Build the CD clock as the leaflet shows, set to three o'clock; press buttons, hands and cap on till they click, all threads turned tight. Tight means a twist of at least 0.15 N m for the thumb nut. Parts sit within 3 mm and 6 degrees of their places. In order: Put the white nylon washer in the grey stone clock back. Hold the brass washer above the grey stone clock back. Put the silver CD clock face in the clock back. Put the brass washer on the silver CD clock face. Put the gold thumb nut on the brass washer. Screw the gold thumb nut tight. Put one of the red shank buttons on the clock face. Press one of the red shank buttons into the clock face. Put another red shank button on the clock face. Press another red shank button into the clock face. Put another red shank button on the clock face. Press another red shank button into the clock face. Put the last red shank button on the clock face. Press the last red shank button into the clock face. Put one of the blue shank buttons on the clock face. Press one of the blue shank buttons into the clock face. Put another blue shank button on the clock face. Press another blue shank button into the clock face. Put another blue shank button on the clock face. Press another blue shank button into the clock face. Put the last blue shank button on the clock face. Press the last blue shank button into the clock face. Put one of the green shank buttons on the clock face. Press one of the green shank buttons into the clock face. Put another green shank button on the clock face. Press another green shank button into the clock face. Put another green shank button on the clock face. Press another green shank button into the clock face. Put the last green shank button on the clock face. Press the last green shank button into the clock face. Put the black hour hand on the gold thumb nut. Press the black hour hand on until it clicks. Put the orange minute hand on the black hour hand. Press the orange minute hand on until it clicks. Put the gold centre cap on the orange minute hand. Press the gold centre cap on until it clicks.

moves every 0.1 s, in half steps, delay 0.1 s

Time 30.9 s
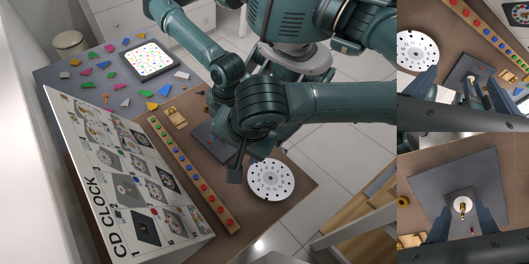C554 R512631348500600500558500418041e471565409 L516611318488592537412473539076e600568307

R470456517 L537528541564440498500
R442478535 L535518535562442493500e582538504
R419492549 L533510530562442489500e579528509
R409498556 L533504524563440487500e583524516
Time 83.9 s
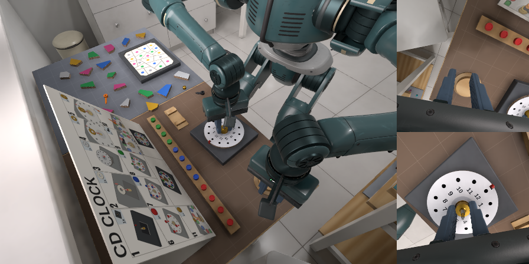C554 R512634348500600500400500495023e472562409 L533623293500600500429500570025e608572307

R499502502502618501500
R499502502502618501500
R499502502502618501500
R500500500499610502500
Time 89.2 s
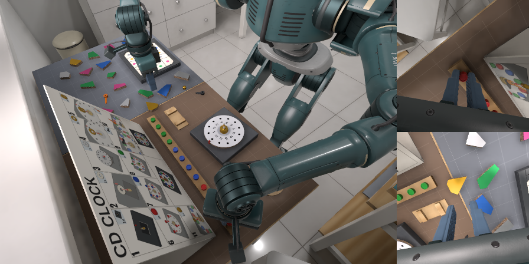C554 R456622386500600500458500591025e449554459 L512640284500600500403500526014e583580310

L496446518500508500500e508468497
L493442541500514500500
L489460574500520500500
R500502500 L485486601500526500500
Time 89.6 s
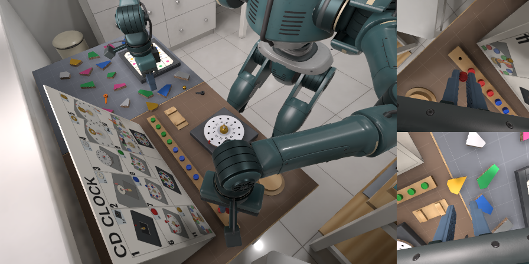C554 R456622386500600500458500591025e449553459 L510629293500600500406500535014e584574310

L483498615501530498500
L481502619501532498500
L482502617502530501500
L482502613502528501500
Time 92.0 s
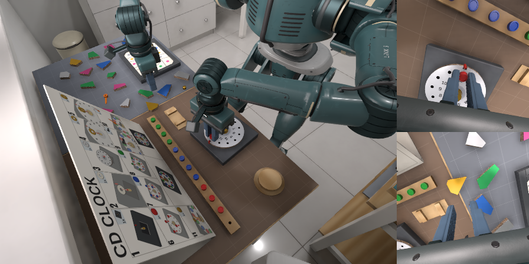C554 R456622386500600500458500591025e450553459 L504634342500600500429500571014e574575313

L500510500
hold
hold
L500502500500502500510
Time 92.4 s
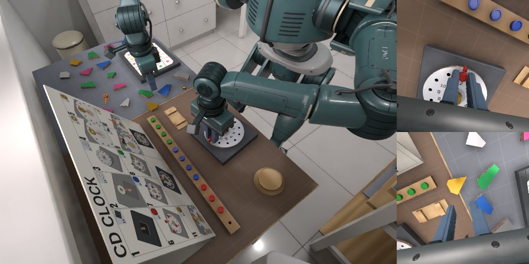C554 R456622386500600500458500591025e450553459 L504635342500600500429500571014e574576313

L500502500500502500507
hold
hold
L500498500
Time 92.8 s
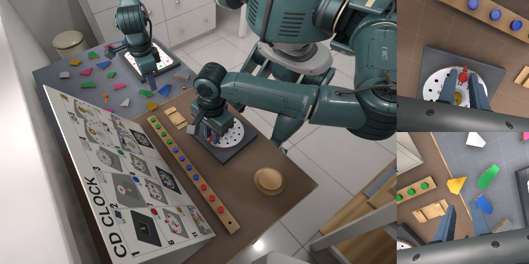C554 R456622386500600500458500591025e450553459 L504636342500600500430500571021e574576313

L500490500
L500482500
hold
hold
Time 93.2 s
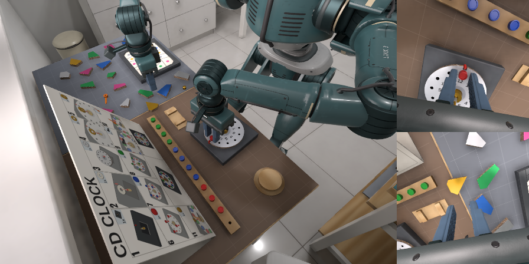C554 R456622386500600500458500591025e450553459 L504633342500600500430500571021e574575313

hold
L500498500497500501486
hold
L500500500500500500500
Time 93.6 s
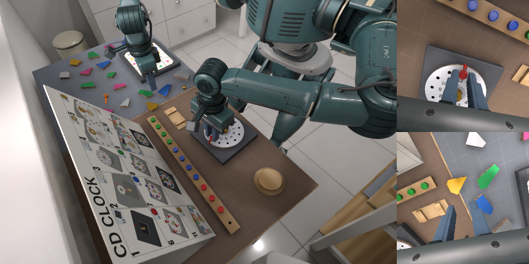C554 R456622386500600500458500591025e450553459 L504633342500600499430500571007e574575313

hold
L500506500
L500516500
L500524500
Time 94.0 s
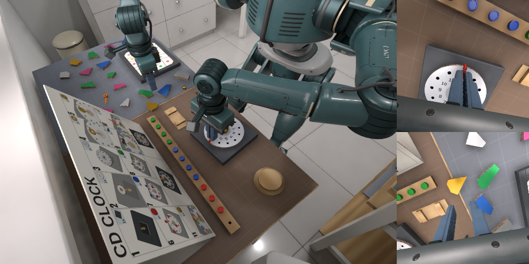C554 R456622386500600500458500591025e450553459 L504634342500600500430500571004e574575313

L500532500
L500536500
L500536500
hold
hold
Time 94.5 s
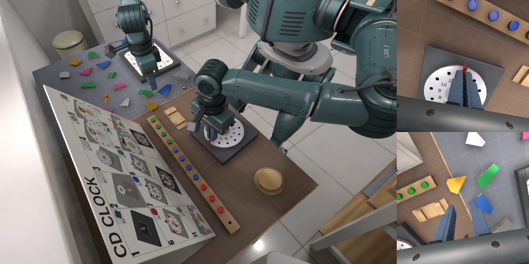C554 R456622386500600500458500591025e450553459 L504634342499600499430500571004e574576313

hold
L500512500
L501490494501498498522
L502480461500490500500
L506478424499482502500
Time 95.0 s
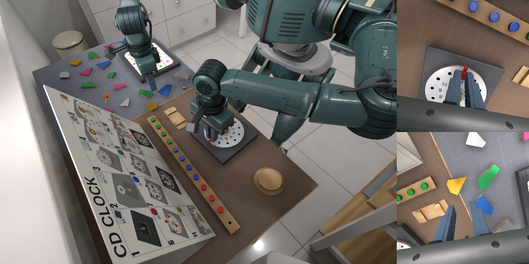C554 R456622386500600500458500591025e450554459 L504632339500600500428501569018e575575313

L507490393500472500500
L508498381500466500500
L509500377500462500500
L508500381499462502500
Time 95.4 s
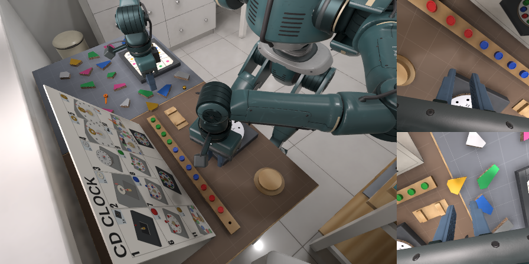C554 R456622386500600500458500591025e450553459 L505631314500600500413500550026e581575311

L507502393499466502500
L505506406500472500500
L504518432498478499500
L503530455498484499500
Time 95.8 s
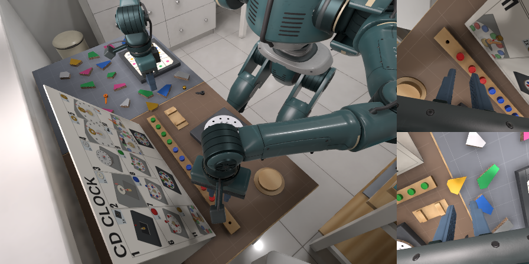C554 R456622386500600500458500591025e450553459 L507633294500600500405500530026e580576311

L501524478497492501500
hold
hold
L500500500500500500500
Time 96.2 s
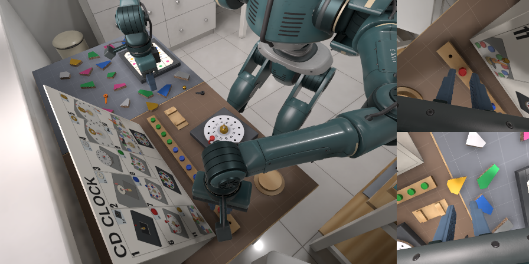C554 R456622386500600500458500591025e450553459 L507636291500600499404500527026e580577311

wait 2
L499500502
hold
L499500502
L499500502
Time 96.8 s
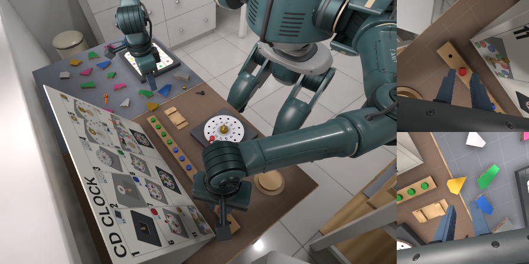C554 R456622386500600500458500591025e450553459 L507636291500600499404500527026e580577311

hold
hold
L500512500
L500522500502500501500
L500526500
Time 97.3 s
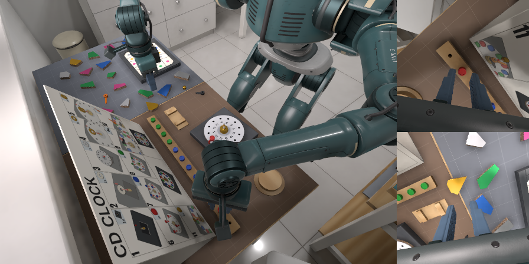C554 R456622386500600500458500591025e450553459 L507637292500600500404500527026e580578311

L502520501
L502512501
L501504498
hold
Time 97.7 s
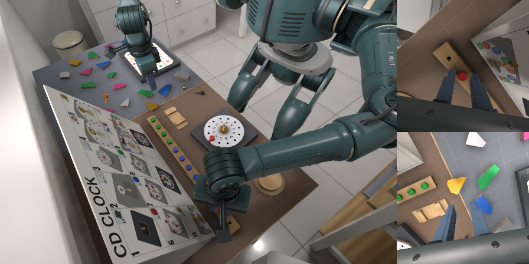C554 R456622386500600500458500591025e450553459 L507641292500600500404500527026e580580311

hold
L500500500500500500475
hold
hold
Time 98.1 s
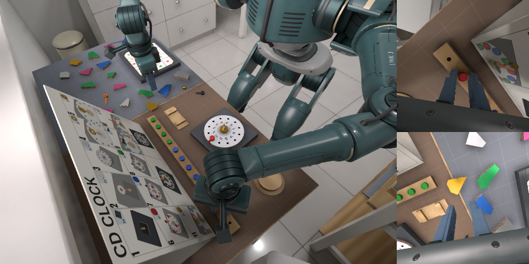C554 R456622386500600500458500591025e450553459 L507641292500600500404500527015e580580311

hold
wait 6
L501482498
L502464501
L504446515
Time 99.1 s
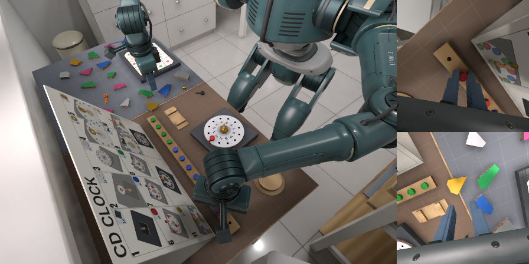C554 R456622386500600500458500591025e450553459 L507638291499600500404499526014e580578311

L508442536
L513458567
L520484597
L525498610e525492494
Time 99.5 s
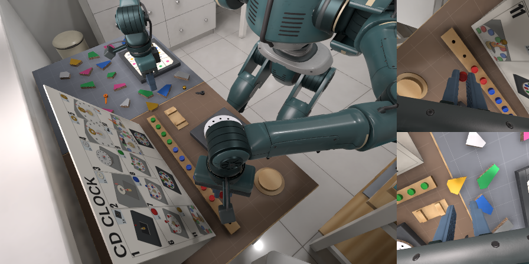C554 R456622386500600500458500591025e450553459 L509629302499600500404500527014e586574309

L525500614
L526502613
L525502614
L524502612
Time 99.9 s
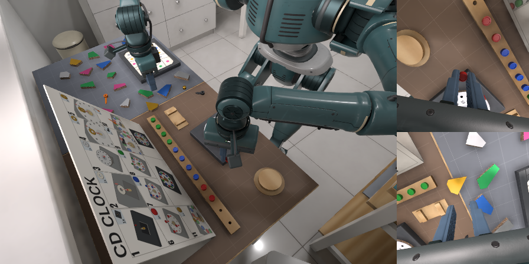C554 R456622386500600500458500591025e450554459 L515628326499600499404500527014e589573309

L522502607
L520502597
L518502583
L514504566
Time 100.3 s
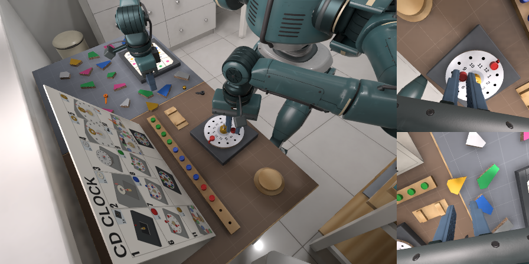C554 R456622386500600500458500591025e450554459 L520628348500600500404500527014e584573310

L510506551
L507504529
L502502510
hold
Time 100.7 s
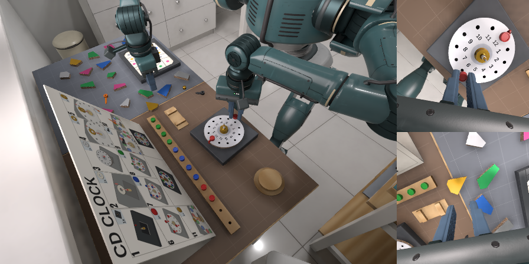C554 R456622386500600500458500591025e450554459 L522629357500600500404500527014e582574310

hold
L500508500500498500500
L501516498
L501520498
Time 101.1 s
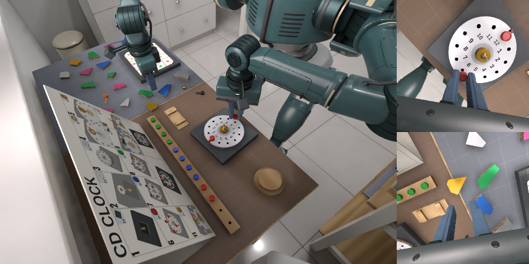C554 R456622386500600500458500591025e450554459 L522631357500600500403500526014e582574310

L500520500e503502497
L500518500
L500516500
L500512500
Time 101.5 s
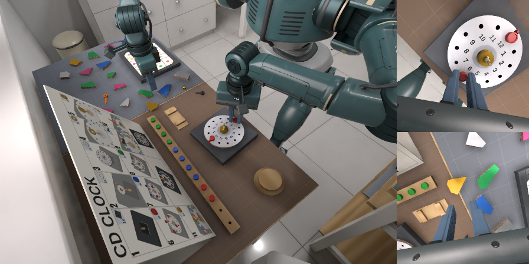C554 R456622386500600500458500591025e450553459 L522635357500600500403500526014e582575310

hold
hold
L500502500500500500510
L500502500500500500507
hold
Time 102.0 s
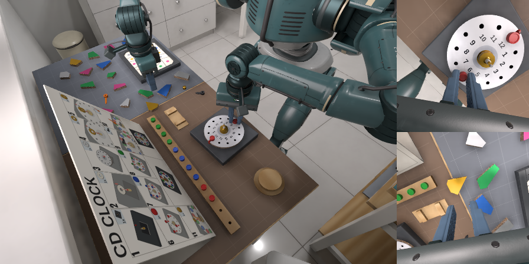C554 R456622386500600500458500591025e450553459 L522635356500600500403500526019e582576310

hold
L500494500
L500486500
L500484500
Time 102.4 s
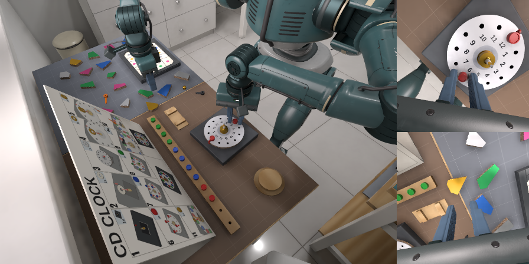C554 R456622386500600500458500591025e450553459 L522635357500600500403500526021e582575310

hold
hold
L500500500500500500486
hold
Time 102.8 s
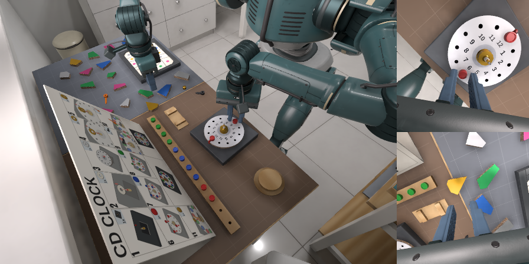C554 R456622386500600500458500591025e450553459 L522633357500600500403500526021e582575310

hold
hold
L500502500
L500510500
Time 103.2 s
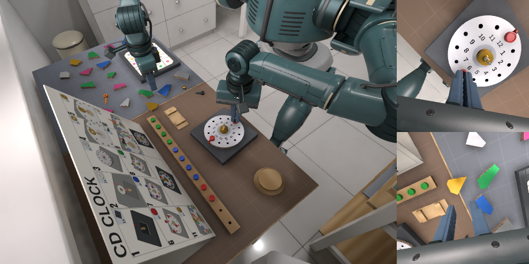C554 R456622386500600500458500591025e450553459 L522633357500600500403500526003e582575310

L500520500
L500528500
L500536500
L501538498
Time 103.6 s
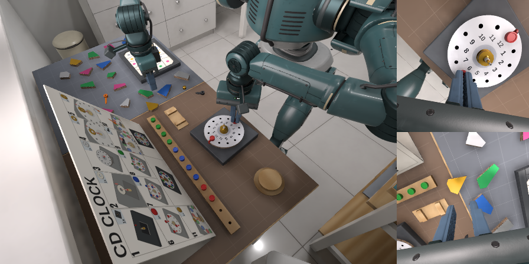C554 R456622386500600500458500591025e450553459 L522634357499600500403499526003e582575310

hold
hold
L501502498
L499468493501500498522
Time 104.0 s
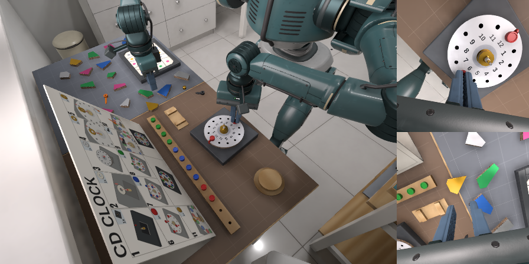C554 R456622386500600500458500591025e450553459 L522634357500600500403500526003e582575310

L488448468
L480448438
L468470405
L460488383
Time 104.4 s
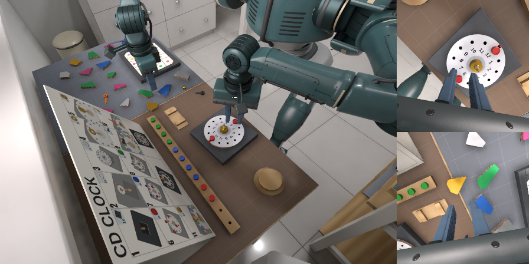C554 R456622386500600500458500591025e450553459 L518625344500600500403500526025e585571309

L458498378
L459502376
L459502376
L459504381
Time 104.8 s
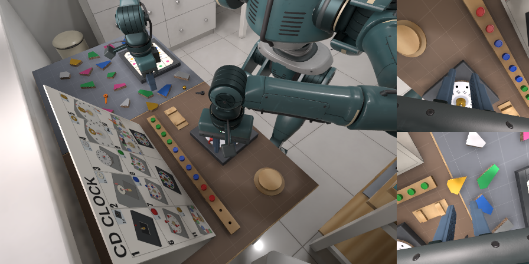C554 R456622386500600500458500591025e450553459 L509625318500600501403500526025e584572310

L464518396
L472536417
L481552450
L489554475
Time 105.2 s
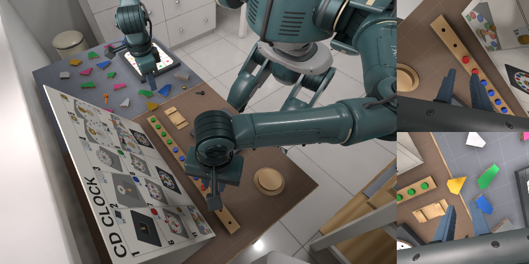C554 R456622386500600500458500591025e450553459 L502631300500600501403500526025e577576312

L496536494
L499512497
hold
hold
L499512502
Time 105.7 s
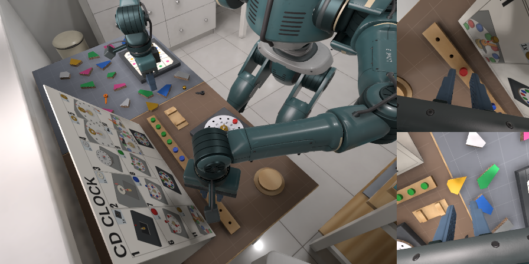C554 R456622386500600500458500591025e450553459 L502636299500600500403500526025e577578312

L499522502
L499526502501500498500
L497520501
hold
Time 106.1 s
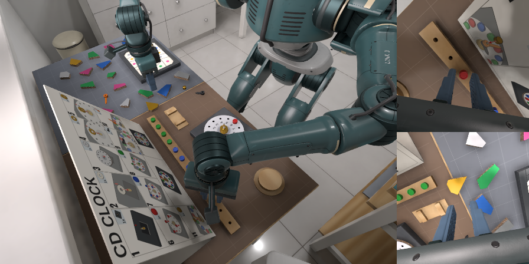C554 R456622386500600500458500591025e450553459 L502640299500600500403500526025e576580312

hold
L500500500500500500475
hold
hold
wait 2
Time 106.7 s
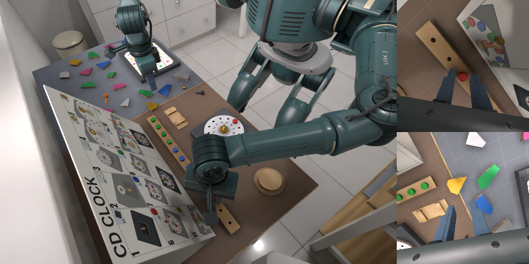C554 R456622386500600500458500591025e450553459 L502641299500600500403500526020e576580312

hold
hold
hold
L500484500
L501464503
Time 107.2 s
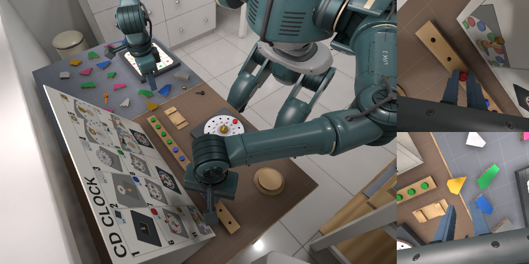C554 R456622386500600500458500591025e450553459 L502641299500600500403500526014e576580312

L503444519
L501440542e510464498
L503460576
L506484608
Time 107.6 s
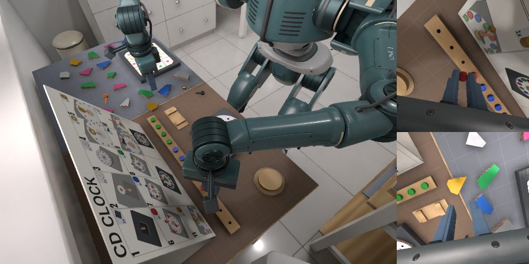C554 R456622386500600500458500591025e450553459 L502629305500600500403500526014e578573312

L507498621
L506500623
L505502621
L506502619
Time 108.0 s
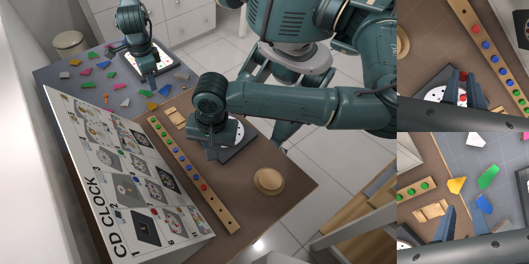C554 R456622386500600500458500591025e450553459 L504628331500600500403500526014e576573312

L505502605
L505502592
L504504574
L503506556
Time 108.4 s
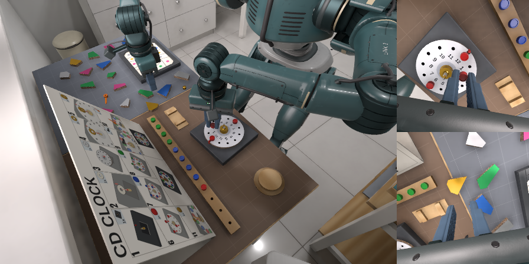C554 R456622386500600500458500591025e450553459 L505629353501600500403501526014e570573315

L503506532
hold
L500500500
hold
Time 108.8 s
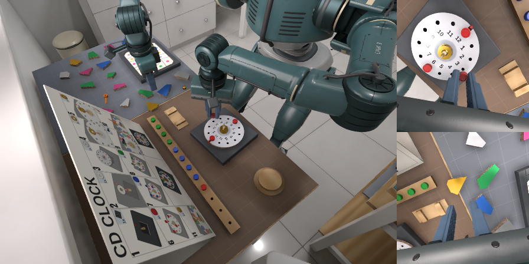C554 R456622386500600500458500591025e450553459 L506630358501600500403501526014e568574316

L498500499
L498508499
L500516500501502503500
L500518500
L500518500
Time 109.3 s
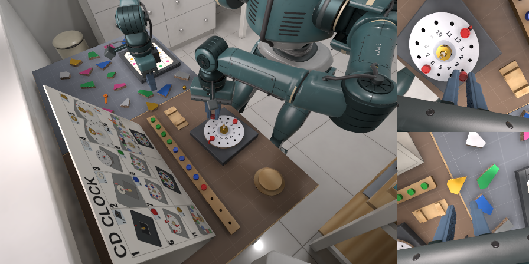C554 R456622386500600500458500591025e450553459 L505632358500600501404499527014e568575316

L500518500
L501516498
L501510498
hold
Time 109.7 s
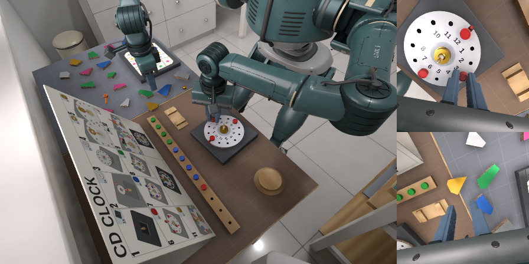C554 R456622386500600500458500591025e450553459 L505635358500600501404499527014e568576316

hold
L500502500500500500510
L500502500500500500507
hold
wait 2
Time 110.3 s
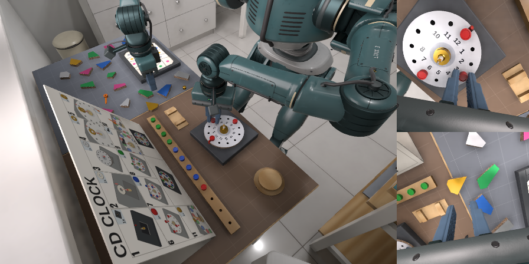C554 R456622386500600500458500591025e450553459 L506635358500600501404499527021e569577316

hold
L499498502
L498490499
L498482499
hold
